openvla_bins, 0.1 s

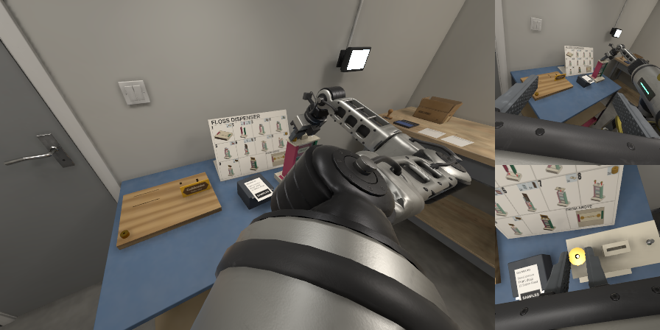R 192 -114 667, -24 38 89, 90 -26 35, 22. L -406 155 -103, 34 -42 84, 94 14 -31, 110. Base. Head -66 37. Camera 558, 0 -80 -60

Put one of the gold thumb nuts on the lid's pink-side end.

128 128 128 128 128 128 41 128 128 128 128 128 128 255 128 128 128 128 128
